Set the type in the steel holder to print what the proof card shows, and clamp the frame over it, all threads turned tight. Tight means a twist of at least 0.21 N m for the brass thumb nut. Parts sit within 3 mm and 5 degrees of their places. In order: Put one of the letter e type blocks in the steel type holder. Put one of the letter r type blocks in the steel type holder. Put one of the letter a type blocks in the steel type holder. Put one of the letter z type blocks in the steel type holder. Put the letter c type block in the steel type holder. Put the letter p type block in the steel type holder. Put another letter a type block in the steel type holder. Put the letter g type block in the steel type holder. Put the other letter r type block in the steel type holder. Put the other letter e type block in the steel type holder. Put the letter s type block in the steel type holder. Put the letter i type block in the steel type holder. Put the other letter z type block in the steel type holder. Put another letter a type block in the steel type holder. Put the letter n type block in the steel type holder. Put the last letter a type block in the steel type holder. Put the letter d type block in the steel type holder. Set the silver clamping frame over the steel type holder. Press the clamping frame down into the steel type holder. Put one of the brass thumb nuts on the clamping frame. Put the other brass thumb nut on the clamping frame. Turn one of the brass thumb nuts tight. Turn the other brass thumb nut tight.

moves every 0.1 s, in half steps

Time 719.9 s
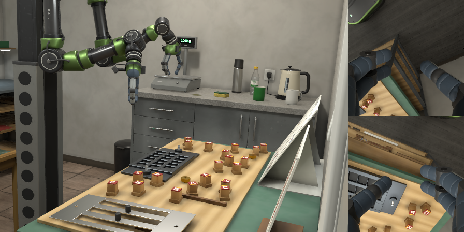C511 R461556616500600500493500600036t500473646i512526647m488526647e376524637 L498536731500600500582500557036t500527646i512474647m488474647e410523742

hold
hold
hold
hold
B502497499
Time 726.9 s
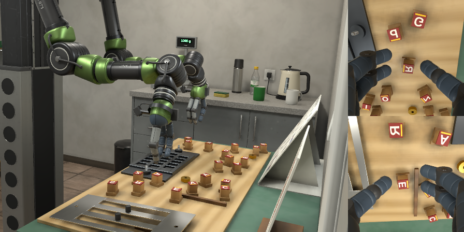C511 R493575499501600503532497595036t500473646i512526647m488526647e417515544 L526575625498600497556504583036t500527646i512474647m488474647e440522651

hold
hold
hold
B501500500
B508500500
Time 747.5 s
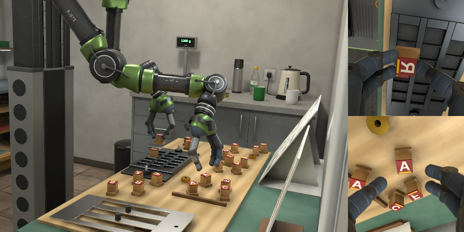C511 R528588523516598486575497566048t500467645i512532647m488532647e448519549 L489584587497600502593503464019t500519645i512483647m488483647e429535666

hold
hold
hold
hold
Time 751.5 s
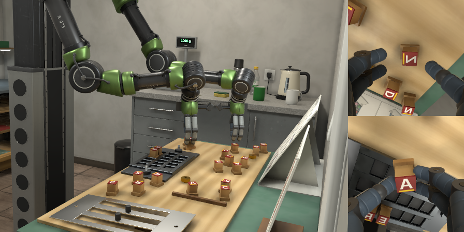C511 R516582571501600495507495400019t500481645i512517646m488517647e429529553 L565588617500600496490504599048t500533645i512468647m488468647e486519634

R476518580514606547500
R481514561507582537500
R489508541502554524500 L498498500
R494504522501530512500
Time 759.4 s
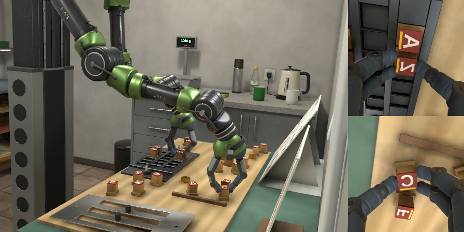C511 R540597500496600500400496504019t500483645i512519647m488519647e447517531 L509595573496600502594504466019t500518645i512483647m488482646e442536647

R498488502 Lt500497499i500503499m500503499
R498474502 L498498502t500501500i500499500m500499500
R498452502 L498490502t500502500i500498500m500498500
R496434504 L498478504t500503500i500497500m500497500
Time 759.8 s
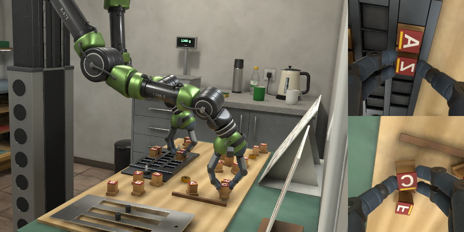C511 R540595500496600500400496504019t500483645i512519647m488519647e446518532 L509595573496600502594504466022t500520645i512481647m488480646e442536647

R487432513500494500500 L500462504500496500500t500504500i500496500m500496500
R470440526500484500500 L499452510500490500500t500512500i500488500m500488500
R435456557500466502500 L504456528500472500500t500511500i500489500m500490500
R399468586500448502500 L508466555500448500500t500508500
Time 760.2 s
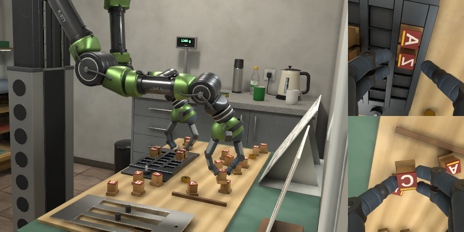C511 R536584503497600500400497497019t500483645i512519646m488519647e440522534 L509589575496600502595504470042t500530645i512471647m488471646e442536648

R369478614500430500500 L513476585500418500500m500497500
R349482631500420500500 L518480608500396500500
R341488640500414500500 L521486622500382498500t500501500
R338494644500412500500 L522490628500376498500
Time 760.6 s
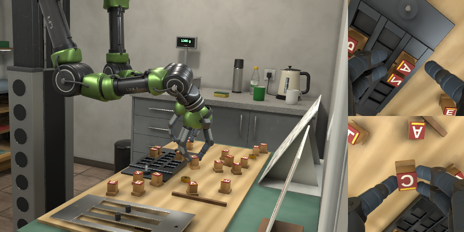C511 R515581522497600498409496459019t500483645i512519647m488519647e419532544 L512585589495600499598505519048t500533645i512468647m488468646e440536651

R338502644502412502500 L524500630502372498500
R339508640502412502500 L524506630502372498500
R345512632502416502500 L522512624504378498500
R358514621502424502500 L519514612504390498500
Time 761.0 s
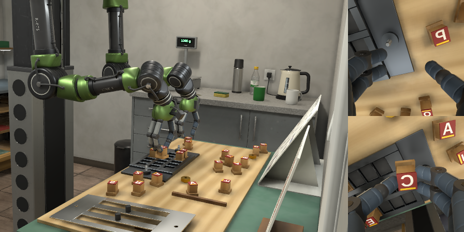C511 R491582544498600496438496422019t500483645i512519646m488519647e397536552 L516586610498600496563505577048t500533645i512468647m488468646e439536652

R392512594502442502500 L513512585504416500500
R427510563502462502500 L508508557502444500500
R461506533502480500500 L504504530502470500500
R483504515502490500500
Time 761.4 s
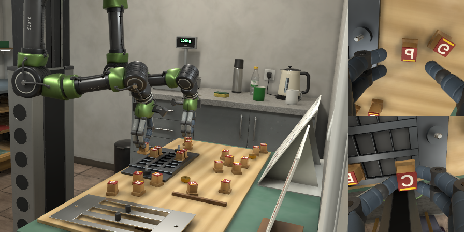C511 R477584557499600496460496408019t500483645i512519646m488519647e385536553 L518588621499600496530504595048t500533645i512468647m488468646e441536652

hold
hold
hold
R496518502498500504500 L498516500500498500500t500496500i500505500m500504500
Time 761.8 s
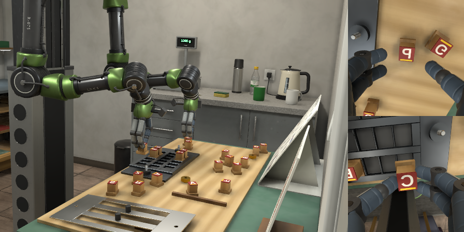C511 R476584557499600497462496408019t500483645i512519646m488519647e385536553 L519588621499600497528503596048t500533645i512468647m488468646e441536652

R496534504498500506500 L498534500t500495500i500506500m500505500
R498546504 L498544500t500495500
R498546502 L500544500t500495500i500506500m500505500
R498540502 L498536500t500495500i500506500m500505500
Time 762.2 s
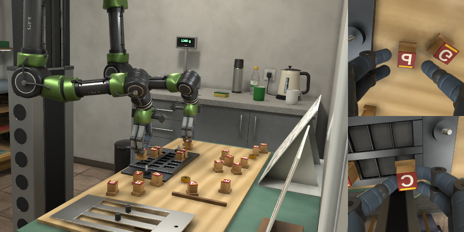C511 R476590558496600496462495408019t500483645i512519646m488519647e385536553 L519593621499600497527503596037t500528645i512474647m488473646e441536651

R498532500 L498526500t500495500i500506500m500505500
R498524500 Lt500495500i500506500m500505500
R498518500 L498506502t500495500i500506500m500505500
R498512502 Lt500495500i500506500m500505500
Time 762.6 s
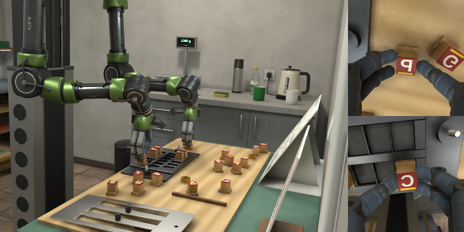C511 R476594558496600496462494408019t500483645i512519646m488519647e385536553 L519597621499600497527503596024t500522645i512481647m488479646e441536651

R498508502t500511496i500489496 Lt500495500i500506499m500505500
Lt500501500i500501499m500505500
Lt500496498i500505498m500503499
Lt500490496i500508497m500506498
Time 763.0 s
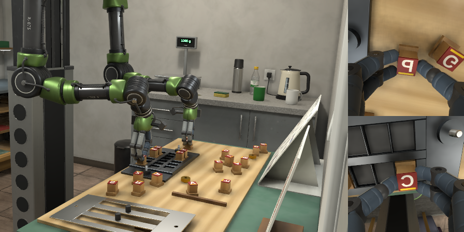C511 R476595558497600495462495408019t500483645i512519646m488519647e385536553 L519597621499600497527503596021t500521646i512483647m488482647e441536651

Lt500485495i500511497m500508497
Rt500509497i500492498m500491497 L498496500t500487495i500511496
R498500502t500503499i500497499m500497499 L498488500
R498498502t500499500i500501500m500501500 L498476500t500488496m500509497
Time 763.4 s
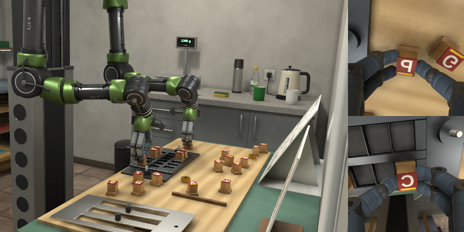C511 R476595558497600495462494408019t500483645i512520646m488520647e385536553 L519597621499600497527503596019t500519645i512483647m488482647e441536651

R498490502t500498500i500502500m500502500 L500454500
R498478500t500497500i500503500m500503500 L498436500
R500462498t500496500i500504500m500504500 L496432496496494494500
R505452490498498500500t500487500i500511500m500511500 L493440487491482485500
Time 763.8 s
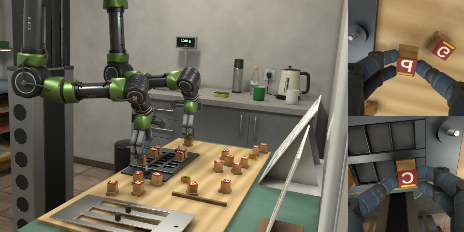C511 R476593558496600496462495408026t500480645i512523646m488523647e385536553 L519588621500600496527504596019t500519645i512483647m488482647e441536652

R522456470500490500500t500487500i500509500m500509500 L486454471480462470500
R545466441500480500500 L479464454465440455500
R571476409500468500500 L473472438448420450500
R591480383500460498500 L472476428433408453500
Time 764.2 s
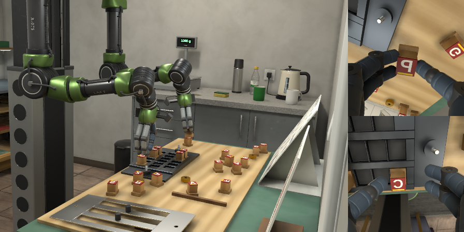C511 R482587550497600495470495405047t500467645i512532647m488532647e394536552 L517582614523596484502516599019t500519645i512483647m488482647e434536656

R605484368500456498500 L470478419422400470500
R611490358502452498500 L471480413417398490500
R611496356502452500500 L471484407417396514500
R611502358502452500500 L471488404421396534500
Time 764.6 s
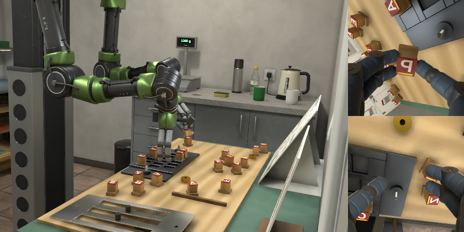C511 R499586529499600496495496400048t500467645i512532647m488532647e418533543 L513579600547581465457556571019t500519645i512483647m488482647e428535661

R605508366500454500500 L472494402430396553500
R594512377500458498500 L474498400439398565500
R569510409500468498500 L474502398454396575500
R545506441500478498500 L476506398468394580500
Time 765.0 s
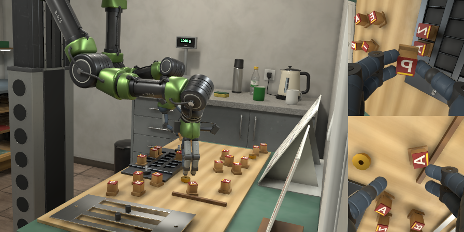C511 R514587508500600497518497402048t500467645i512532647m488532647e440521530 L509578584543582463415551513019t500519645i512483647m488482647e433536657

R520502469 L476508398482390579500
L474512398494388578500
L474514396505384571500t500489496m500510496
L474516396511380563500
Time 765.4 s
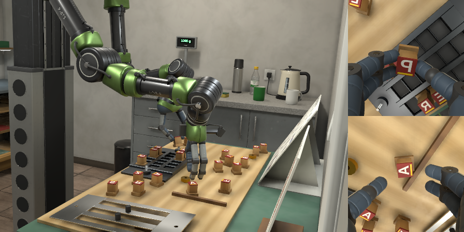C511 R517588504501600497523496403048t500467645i512532647m488532647e444517527 L505581569524595480411513455019t500519645i512483647m488482647e444535647

L476516400518382552500
L477516408521392542500
L481512428518418529500
L488508453513444517500
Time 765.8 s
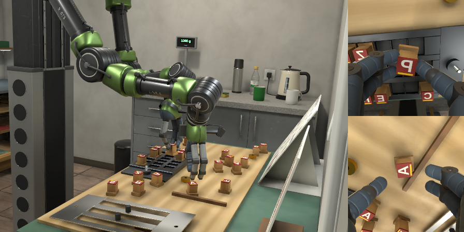C511 R517588504501600496523496403048t500467645i512532647m488532647e444518527 L501584555505600500450503414019t500519645i512484647m488482646e451533636

hold
L495500492502486502500
hold
hold
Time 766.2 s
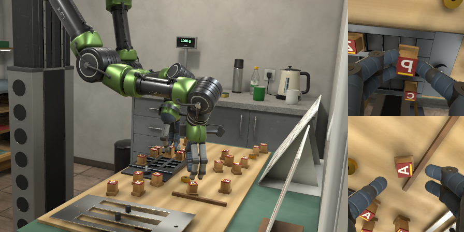C511 R517588504501600496523496403048t500467645i512532647m488532647e444518527 L500584551501600503462504408019t500519645i512484647m488482646e452533634

hold
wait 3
L500498504
hold
hold
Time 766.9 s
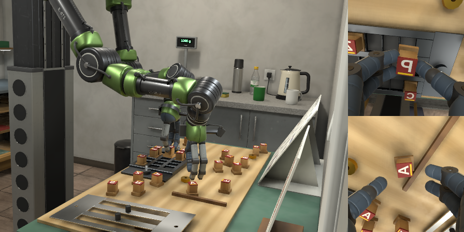C511 R517588504501600496523496403048t500467645i512532647m488532647e444518527 L500584552502600503462504408019t500519645i512484647m488482646e452533634

hold
L500500502
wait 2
R500514502t500504500i500496500m500495500 L500516502502494500500
R500530504500502500500t500505500i500495500m500494500 L500532502502488500500
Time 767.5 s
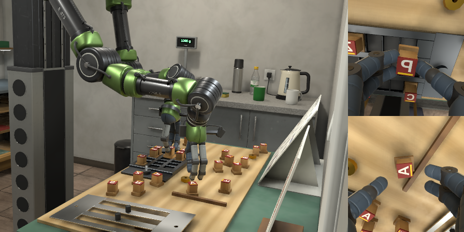C511 R517589504501600496523496403044t500469645i512531647m488530647e444517527 L500585552501600504463504407019t500519645i512484647m488482646e452533634

R500542504t500505500i500495500 L500544502
R498542502t500505500i500495500m500494500 L500544502
R498534502t500505500i500495500m500494500 L498538502
R498524502t500505500i500495500m500494500 L498530502
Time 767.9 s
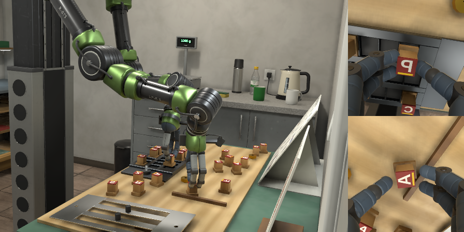C511 R517596504500600497522497403032t500475645i512524647m488523647e446516526 L500592552501600504467504406019t500519645i512484647m488482646e452533634

R498514502t500505500i500495500m500494500 L498524502
Rt500505500i500495500m500494500 L498518502
Rt500505500i500495500m500494500 L498512502
Rt500505500i500495500m500494500
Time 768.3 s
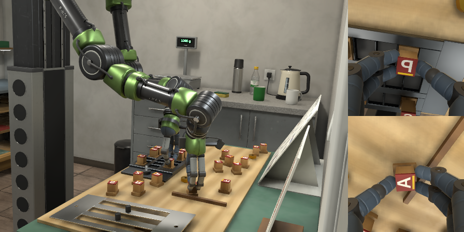C511 R517597504501600497522496403021t500480646i512519647m488517647e446516526 L500595552501600504467504406019t500519645i512484647m488483646e452533634

Rt500499500i500495500m500499499
Rt500504498i500498499m500496498
Rt500509497i500495498m500492497
Rt500514495i500492497m500489497
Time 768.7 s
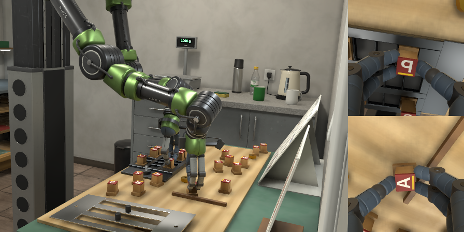C511 R517597504501600497522496403020t500480645i512518647m488517647e447516526 L500595552501600504467504406019t500519645i512484646m488483646e452533634

R498496502t500514495i500491497m500489496 Lt500491497i500508497m500507497
R498486502 Lt500497499i500503499m500503499
R498474502i500490497m500488496 L500498502t500501500i500499500m500499500
R498452502 L500488502t500502500i500498500m500498500
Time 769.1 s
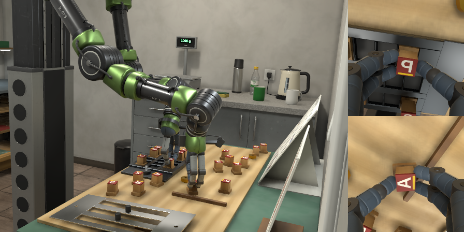C511 R517595504501600496522496403019t500481645i512518647m488516647e446516526 L500595552501600504467504406022t500521645i512483647m488481646e452533634

R498436502500498498500 L500478504t500503500i500497500m500497500
R498432506497494492500 L499464508t500504500i500496500m500496500
R493440513491486481500 L501458518500502498500t500512500i500487500m500488500
R486454531481466462500 L508462549500506496500t500510500i500487500
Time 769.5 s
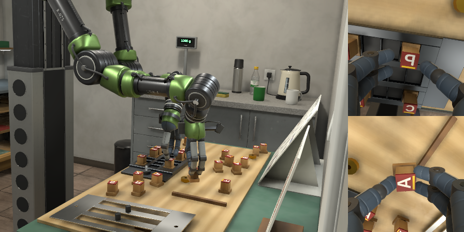C511 R517585505507600494526493404019t500481645i512518647m488516647e442520529 L500590553502600504466504406038t500529645i512474647m488474646e452533635

R478466548470444444500 L515472587500510494500
R469472570459418439500 L522480628501516490500i500496500m500496500
R463474585450400442500 L528482659501520488500
R462474597441386453500 L531486675501522486500
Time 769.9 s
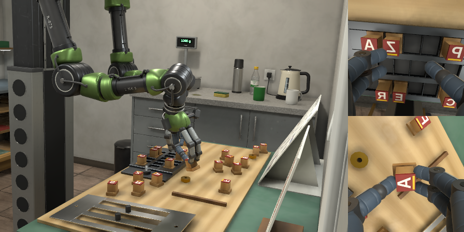C511 R514581515542589484556460428019t500481645i512518647m488516647e422531541 L505587572507600504459506409048t500533645i512468647m488468646e446535644

R464478604436380467500 L534490681501524486500
R466484608435378483500 L534496683501524486500
R466488608434376497500 L534500681501524486500
R465492610433376509500 L534506681499524486500
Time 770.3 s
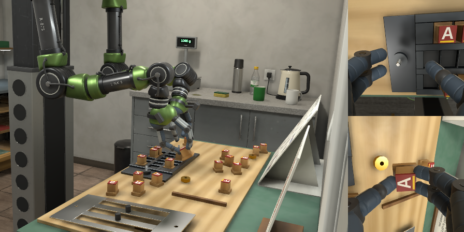C511 R510578530560579488578439485019t500481645i512518647m488516647e406535550 L510586597514599502449509414048t500533645i512468647m488468646e436536654

R466496608434374517500 L534510681499524486500
R466498608438374525500 L531514673499524486500
R466502606442374530500 L528514659499522486500
R468504606443374532500 L521512620501516490500
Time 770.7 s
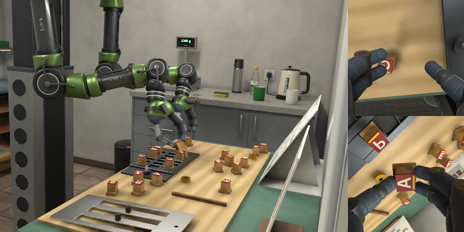C511 R504578550552585501564459565019t500481645i512518647m488516647e401536553 L517588627523597497438512422048t500533645i512468647m488468646e430536655

R468506604447372532500 L514508579502510494500
R468508604451370532500 L507504543502506496500
R468510604456368531500
R468510604460368529500
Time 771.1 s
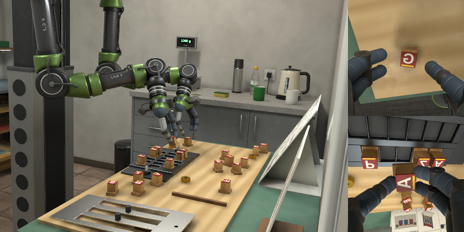C511 R500580567532594508508489599019t500481645i512518647m488516647e401536554 L518589635525597497436514425048t500533645i512468647m488468646e430536655

R468512604464366529500
R470512604468364528500
R470514602472364528500
R472514598478370526500
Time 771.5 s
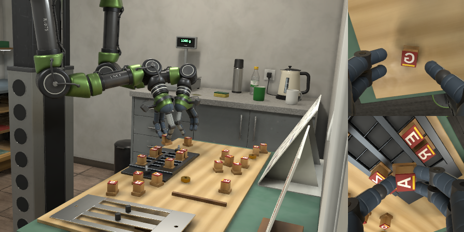C511 R495582583510599507439501579019t500481645i512518647m488516647e401536556 L518589635525597497436514425048t500533645i512468647m488468646e430536655

R475514588482382525500
R481510567488410519500
R487506543493440512500
R490502521498468506500
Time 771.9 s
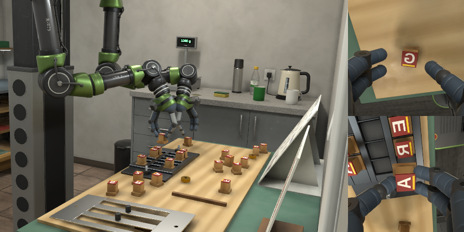C511 R492584594498600502409497542019t500481645i512518647m488516647e403536557 L518589635525597497436514425048t500533645i512468647m488468646e430536655

hold
hold
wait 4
L498498498
R496500498
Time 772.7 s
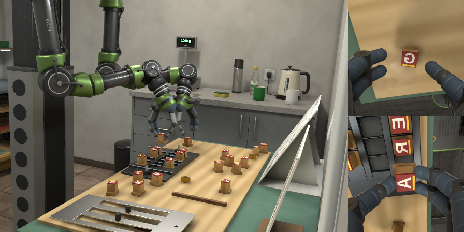C511 R492584594497600502408496539019t500481645i512518647m488516647e403536557 L518589635525597497436514425048t500533645i512468647m488468646e430536655

Rt500512496i500490496
hold
hold
R498516498502492502500 L496516498t500496501i500505500m500504501
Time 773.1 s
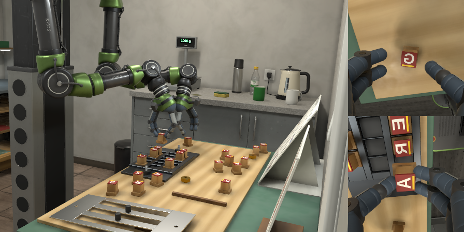C511 R492584594497600502408496538019t500481645i512518646m488516647e402536557 L518589635525597497436514425048t500533645i512468647m488468646e430536655

R498532498504488502500 L496534498500502500500
R496544496504488502500 L494546498t500495500i500505500m500505500
R496544498 L496546500t500495500i500505500m500506500
R496538498 L496536500t500494500i500505500m500506500
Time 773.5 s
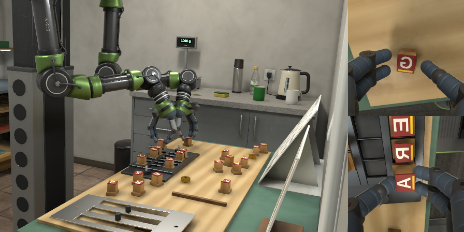C511 R491591594495600503406494533019t500481645i512518646m488516647e402536557 L518596635524597497435514425035t500527646i512475647m488474647e430536655

R498532500 L498524500t500495500i500505500m500506500
R498524500 L498514500t500495500i500505500m500506500
R498520500 Lt500495500i500505500m500506500
Lt500495500i500505500m500506500
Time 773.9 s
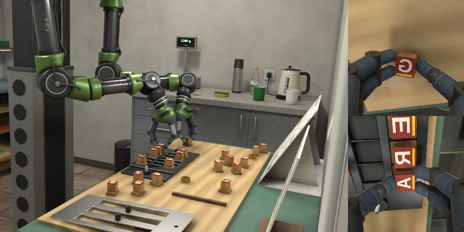C511 R491595594495600503406494533019t500481645i512518646m488516647e402536556 L518598635525597497435514425023t500521646i512480647m488481647e430536655

R498506500 Lt500495500i500505500m500506500
Lt500498499i500501499m500502499
Lt500494498i500504498m500505498
Lt500489496i500508497m500509497
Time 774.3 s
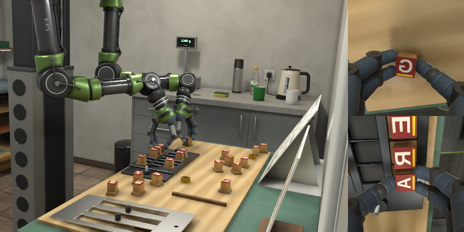C511 R491595594496600503406495533019t500481645i512518646m488516647e402536556 L518598635525597497435514425020t500519646i512481646m488482647e430536655

Lt500486495i500510497m500511496
Rt500509497i500492497m500491497 L498496500t500487495i500510497
R498500500t500503499i500497499m500497499 L498488500i500510497m500511496
R498498500t500499500i500501500m500501500 L498474500
R498488500t500498500i500502500m500502500 L498454500
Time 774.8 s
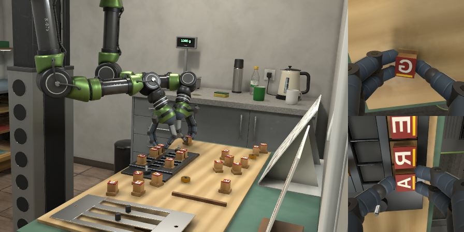C511 R491595594495600503406495533022t500480645i512519646m488518647e402536556 L518596635524597497435514425019t500518645i512482646m488483647e430536655

R498478498t500497500i500503500m500503500 L498436498
R496462496t500496500i500504500m500504500 L493434487
R495452488500506500500t500488500i500511500m500513499 L486440469500496500500
R491456455500522500500i500511500m500513499 L473456432500492500500
